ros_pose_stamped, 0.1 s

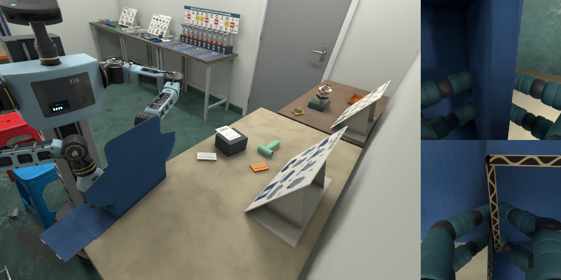R 490 -99 833, 24 5 -97, -19 98 1, 0, tips 17 -2 129, 19 13 131, -19 6 126, -19 -9 127. L 450 123 821, 0 -3 -100, -16 99 -3, 28, tips 19 22 109, 19 -22 109, -19 -22 109, -19 21 109. Base. Camera 1045 -247 1460, -50 64 -58, 75 65 7
right_pose: {position: {x: 0.4900, y: -0.0993, z: 0.8325}, orientation: {x: -0.095, y: 0.988, z: 0.015, w: 0.122}}
right_gripper: {position: 0.0000}
right_thumb: {thumb_x: 0.0175, thumb_y: -0.0023, thumb_z: 0.1287}
right_index: {index_x: 0.0186, index_y: 0.0127, index_z: 0.1311}
right_middle: {middle_x: -0.0186, middle_y: 0.0061, middle_z: 0.1258}
right_ring: {ring_x: -0.0186, ring_y: -0.0089, ring_z: 0.1267}
left_pose: {position: {x: 0.4503, y: 0.1233, z: 0.8209}, orientation: {x: 0.079, y: -0.997, z: 0.015, w: 0.000}}
left_gripper: {position: 0.0278}
left_thumb: {thumb_x: 0.0186, thumb_y: 0.0222, thumb_z: 0.1091}
left_index: {index_x: 0.0186, index_y: -0.0218, index_z: 0.1090}
left_middle: {middle_x: -0.0186, middle_y: -0.0216, middle_z: 0.1088}
left_ring: {ring_x: -0.0186, ring_y: 0.0208, ring_z: 0.1091}
base: {forward: 0.0000, left: 0.0000, turn_left: 0.000}

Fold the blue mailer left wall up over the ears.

right_pose: {position: {x: 0.4901, y: -0.0990, z: 0.8321}, orientation: {x: -0.095, y: 0.988, z: 0.015, w: 0.122}}
right_thumb: {thumb_x: 0.0173, thumb_y: 0.0024, thumb_z: 0.1264}
right_index: {index_x: 0.0186, index_y: 0.0076, index_z: 0.1294}
right_middle: {middle_x: -0.0186, middle_y: -0.0002, middle_z: 0.1230}
right_ring: {ring_x: -0.0186, ring_y: -0.0024, ring_z: 0.1240}
left_pose: {position: {x: 0.4499, y: 0.1275, z: 0.8174}, orientation: {x: 0.079, y: -0.997, z: 0.009, w: 0.001}}
left_gripper: {position: 0.0160}
left_thumb: {thumb_x: 0.0186, thumb_y: 0.0162, thumb_z: 0.1061}
left_index: {index_x: 0.0186, index_y: -0.0148, index_z: 0.1050}
left_middle: {middle_x: -0.0186, middle_y: -0.0146, middle_z: 0.1048}
left_ring: {ring_x: -0.0186, ring_y: 0.0148, ring_z: 0.1051}
base: {forward: 0.0000, left: 0.0001, turn_left: 0.001}
